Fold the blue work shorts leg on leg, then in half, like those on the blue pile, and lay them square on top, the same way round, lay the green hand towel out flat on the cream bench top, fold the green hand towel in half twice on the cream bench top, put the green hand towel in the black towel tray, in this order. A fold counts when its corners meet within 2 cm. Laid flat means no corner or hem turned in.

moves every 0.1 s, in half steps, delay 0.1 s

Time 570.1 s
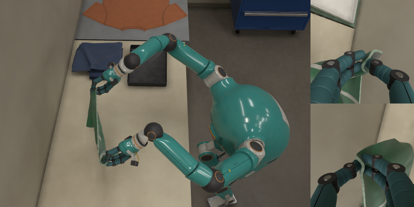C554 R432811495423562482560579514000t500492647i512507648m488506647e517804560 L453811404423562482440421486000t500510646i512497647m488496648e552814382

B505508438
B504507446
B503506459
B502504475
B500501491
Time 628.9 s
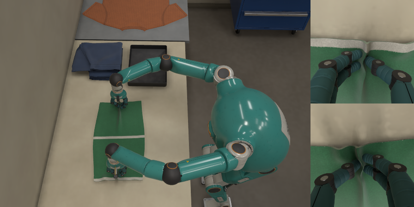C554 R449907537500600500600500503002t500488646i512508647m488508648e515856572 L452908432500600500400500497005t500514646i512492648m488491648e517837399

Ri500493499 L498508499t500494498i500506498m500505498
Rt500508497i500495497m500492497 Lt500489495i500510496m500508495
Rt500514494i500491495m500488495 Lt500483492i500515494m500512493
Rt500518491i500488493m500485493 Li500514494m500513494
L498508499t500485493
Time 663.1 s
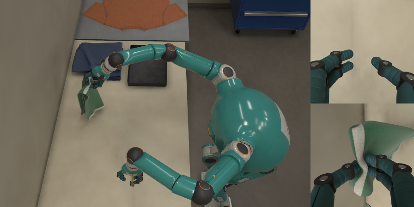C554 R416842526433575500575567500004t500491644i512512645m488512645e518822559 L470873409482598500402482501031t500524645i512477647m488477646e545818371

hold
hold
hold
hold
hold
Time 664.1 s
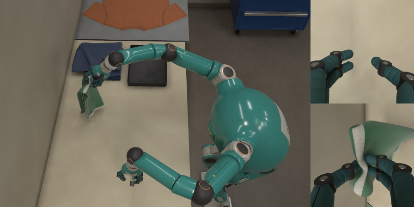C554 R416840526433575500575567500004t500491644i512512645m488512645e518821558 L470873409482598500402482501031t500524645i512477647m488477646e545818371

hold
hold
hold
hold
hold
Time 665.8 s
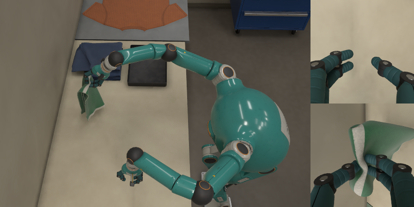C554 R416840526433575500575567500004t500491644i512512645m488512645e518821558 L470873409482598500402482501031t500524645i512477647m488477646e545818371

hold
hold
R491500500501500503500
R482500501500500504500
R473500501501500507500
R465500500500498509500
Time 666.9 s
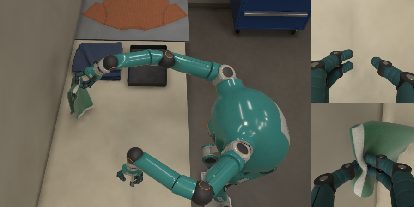C554 R402841526422563500563578500004t500490644i512511645m488512645e515826551 L470873409482598500402482501031t500524645i512477647m488477646e545818371

R491512500500500520500
R506526501
R522538499
R538532499
R548520502
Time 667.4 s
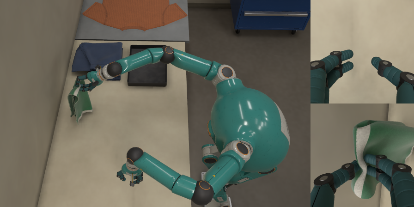C554 R403848526416554501554584500004t500490645i512511645m488512645e516829561 L470873409482598500402482501031t500524645i512477647m488477646e545818371

R554510502
R555506501
R553506500499498497500
R553506500
R553506500499500497500
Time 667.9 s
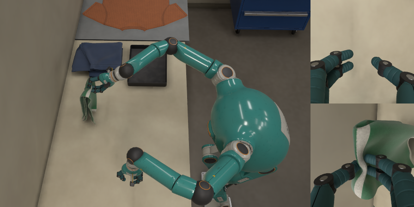C554 R418851526416555500555584500004t500490645i512511645m488512645e521827576 L470873409482598500402482501031t500524645i512477647m488477646e545819371

R553510500
R551512499502500496500
R550514501502500496500e518490523
R551516499500500496500
R551516499
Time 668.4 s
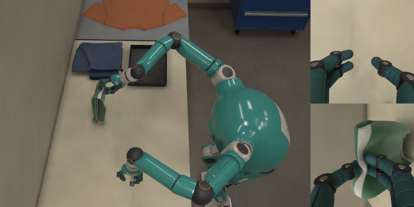C554 R433854526418557500557582500004t500490645i512511645m488512645e526825584 L470873409482598500402482501031t500524645i512477647m488477646e545819371

R550518501499500497500
R548520500500500496500
R547522499
R547524499
R546528501499500497500
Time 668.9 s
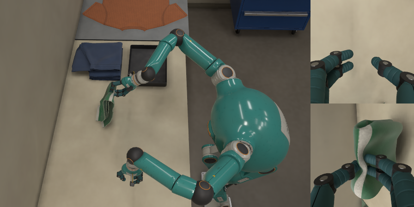C554 R446860526419559500559581500004t500490645i512511645m488512645e530826590 L470873409482598500402482501031t500524645i512477647m488477646e545819371

R544530500500500496500e511498514
R544532500
R542532499501500498500
R541536501500500496500
R539534500
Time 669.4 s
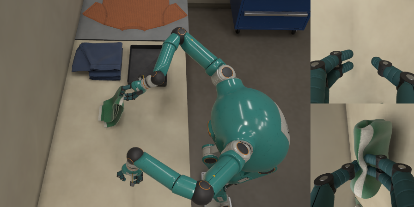C554 R457868526420560500560580500004t500491644i512511645m488512645e533827594 L470873409482598500402482501031t500524645i512477647m488477646e545818371

R538536499499500497500
R538538499500500496500
R536540499
R535542500502500496500e499508502
R533542500e497508501
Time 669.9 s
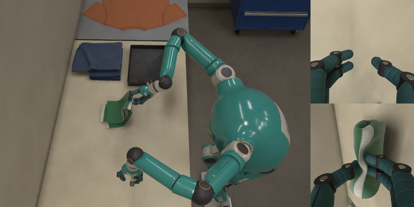C554 R469879526422563500563578500004t500491644i512511645m488512645e534830597 L470873409482598500402482501031t500524645i512477647m488477646e545818371

R531540499499500497500e497512501
R531544499
R530546501500500496500t500515493
R529544500
R526544501
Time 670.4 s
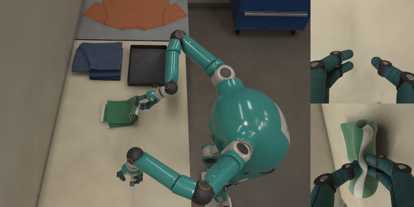C554 R477892526424565500565576500004t500491644i512511646m488512645e533834597 L470873409482598500402482501031t500524645i512477647m488477646e545819371

R522540499499500497500i500489496
R520534500e494512495
R515528500501500498500
R509520500501500498500
R504510500
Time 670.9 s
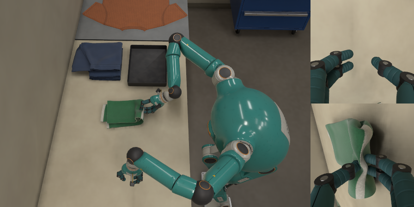C554 R483901526425566500566575500004t500491644i512511646m488512645e531839597 L470873409482598500402482501031t500524645i512477647m488477646e545818371

hold
R500500500
hold
L499500502t500504500i500496500m500495500
L497504512501500498500t500513500i500487500m500487500
L494508524t500514500i500486500m500486500
L490514537499500497500m500489500
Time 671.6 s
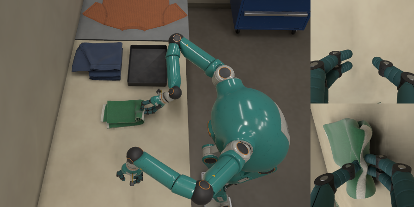C554 R483902526425567500567575500004t500491644i512511646m488512645e531840597 L470874410483598500402483501038t500528645i512473647m488473647e544818372

L488520551500500496500
L485526563501500494500
L481528571501500494500e455498552
L481528575501500494500
L481526575500500496500
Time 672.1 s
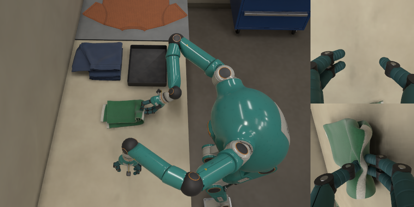C554 R483902526425567500567575500004t500491644i512511646m488512645e531840597 L466880425488599500401488501059t500539645i512463647m488463647e534818382

L481528575500500496500
L481530575501500494500e460510563
L481528577501500494500
L481528575501500494500
L481530575501500494500
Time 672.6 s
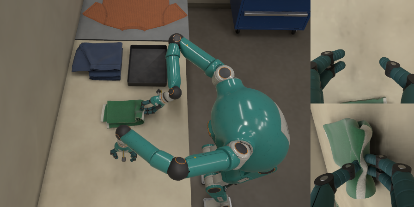C554 R483902526425567500567575500004t500491644i512511646m488512645e531840597 L461887446494600500400494501059t500539645i512463647m488462647e522821399

L481528575500500496500e471522575
L483524567500500496500e477520571
L486520555500500496500e484520561
L490516542
L492512527
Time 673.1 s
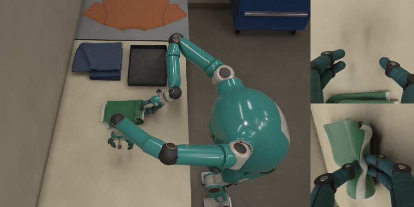C554 R483902526425566500566575500004t500491644i512511646m488512645e531840597 L457894465500600500400500501059t500539645i512463647m488462647e515828418

L495504515500500500500
hold
hold
hold
R499500497 L500500496
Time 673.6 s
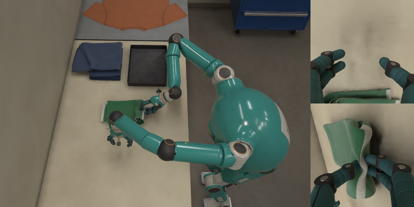C554 R483902526425567500567575500004t500491644i512511646m488512645e531840597 L456896469500600500400500501059t500539645i512463647m488462647e514830423

R499500493500498500500 L500500489500498500500 B500499497
R498500486 L501500483 B500499494
R496500480500496500500 L504500477500496500500 B500498491
R494500473500494500500 L505500469500494500500 B500497489
R492500468500494500500 L504500462500494500500 B501496487
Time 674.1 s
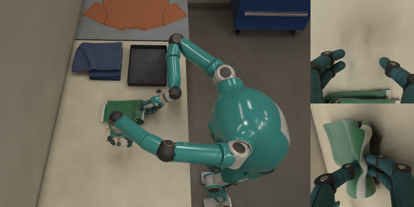C554 R483902526425567500567575500004t500491644i512511646m488512645e531840597 L456896468500600500400500500059t500539645i512463647m488462647e513829422

R493500462500494500500e477498472 L505500456500494500500 B501496484
R490500458500494500500e475498467 L505500450500494500500 B501496482
R490500454500492500500e476500470 L507500446500492500500 B500496481
R492500450500490500500e475504467 L509500442500492500500 B500495479
R493500448500490500500e474504464 L509500441500492500500 B501494478
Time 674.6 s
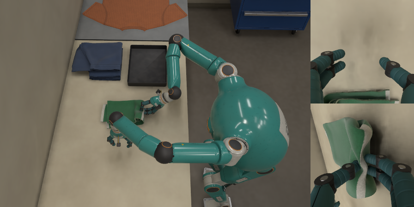C554 R482902525425567500567575500004t500491644i512511646m488512645e531840596 L455896468500600500400500500059t500539645i512463647m488462647e511828419

R490500449500492500500e474502464 L509498442500490500500 B501494478
R488502449500492500500e474502460 L508502440499490497500 B500495478
R491500448499490502500e477502463 L508498438500492500500 B500495478
R493500448499490502500 L509498441500492500500 B501495478
R490500454498492499500 L508500444500492500500e516492459 B501495479
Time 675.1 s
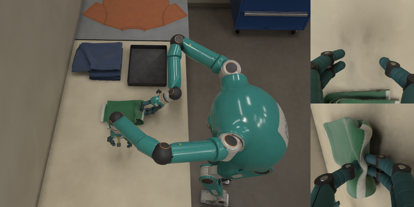C554 R483902525425566500566575501004t500491645i512511646m488512645e533841596 L456896467500600501400500500059t500539645i512463647m488462647e509826416

R489500457498492499500 L505500450500492500500 B501495481
R492500459500492500500 L506500452500492500500 B500495483
R495500463500494500500 L506500457500494500500 B500496485
R494498469500494500500 L506500463498494499500 B500497487
R494500475 L502500470 B501498489
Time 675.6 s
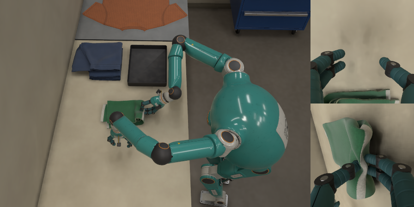C554 R483902526425567500567575500004t500491644i512511646m488512645e536843597 L456896468500600500400500500059t500539645i512463647m488462647e508825416

R495500482500496500500 L501500478500498500500 B501498492
R499500488e496492489 L501500487500498500500 B500498495
R501500494e497496492 L502500495
Re499498497
hold
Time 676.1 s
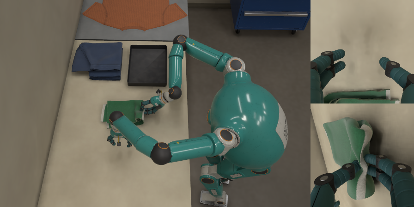C554 R483902526425567500567575500004t500491644i512511646m488512645e537842597 L456896468500600500400500500059t500539645i512463647m488462647e507825416

hold
hold
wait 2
Li500483500m500514500
Lm500510502
Lm500510502
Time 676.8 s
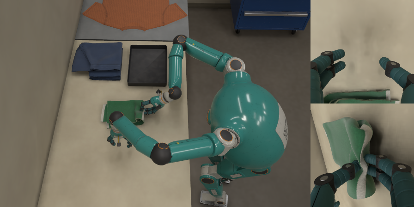C554 R483902525425567500567575500004t500491644i512511646m488512645e537842596 L456896468500600500400500500059t500539645i512460647m488464647e507825416

Lm500510501
Lm500512500
Lm500513499
Lm500513498
Lm500510498
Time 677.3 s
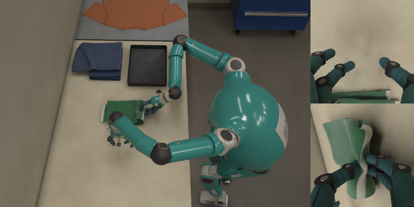C554 R483902525426567500567574500004t500491644i512511646m488512645e537842596 L456896468500600500400500500058t500539645i512446647m488482648e507825416

Lm500507499
hold
hold
L490496508501502503500
L476494520501504507500
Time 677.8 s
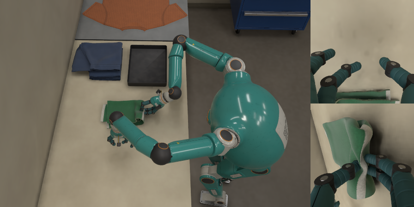C554 R483902525425567500567575500004t500491644i512511646m488512645e537842596 L456896468500600500400500500053t500539645i512446647m488491647e507825416

L463492534501504512500
L451488546502506514500
L441488559503510517500
L435490567504510521500e483502562
L434492573505510524500e486502566
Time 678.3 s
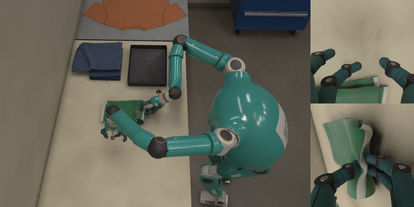C554 R483902525425567500567575500004t500491644i512511646m488512645e537842596 L446893476491600502401491505053t500539645i512446647m488492647e503826425

L437492577504512526500
L441496581504512526500
L445498583506512527500
L449502584504512526500
L454506587505512524500e496522573
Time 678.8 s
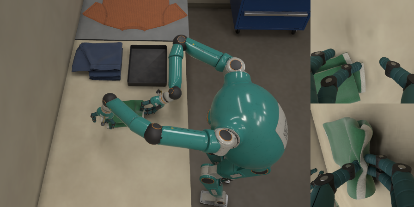C554 R483902525425567500567575500004t500491644i512511646m488512645e537842596 L428891497470595507406469514053t500539645i512446647m488492647e499830444

L465518577502510521500e500526564
L474528563502508516500e501528555
L483528547501506512500
Ri500488495 L490520533500504509500
L494512517
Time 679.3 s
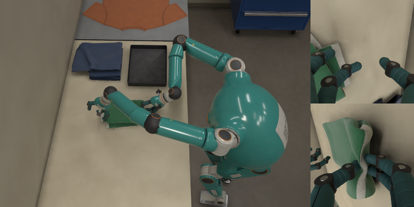C554 R483902526426567500567574500004t500491644i512511646m488512645e537842596 L417896519453588513415452522053t500539645i512446647m488492647e499837461

hold
hold
hold
hold
L500504500
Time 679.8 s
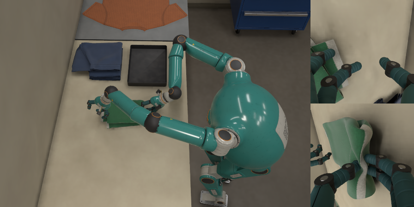C554 R483902525425567500567575500004t500491644i512511646m488512645e537842596 L417897521452587513417450523053t500539645i512446647m488492647e499839463

L498508499
L498510499
L500508500
L500508500
L500508500
